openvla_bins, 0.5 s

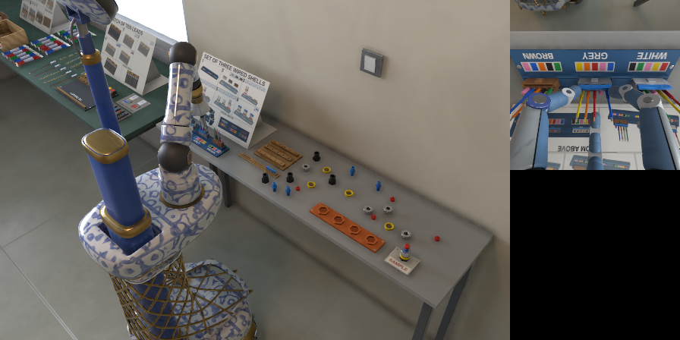R -221 -192 2147, 15 68 72, -27 -67 69, 47, tips 0 -32 147, 27 16 146, -28 16 147. Base. Camera 2099, -4 -75 -66

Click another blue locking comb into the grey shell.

128 134 133 128 128 128 85 128 128 128 128 127 128 128 128 128 128 128 128
